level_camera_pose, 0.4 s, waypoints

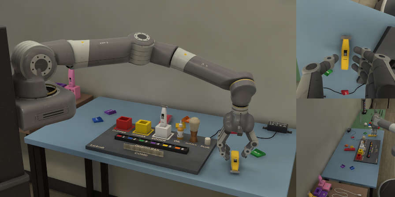R 340 665 1265, 2 100 9, -97 0 22, 41, tips 0 -33 176, 30 31 178, 0 31 179, -30 31 178. Base. Camera 732, 0 33 94, 100 0 0
R585666566502600509403500522041t500500500i500500500m500500500r500500500 B500500500

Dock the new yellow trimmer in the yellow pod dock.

R585676565502600509402500521041
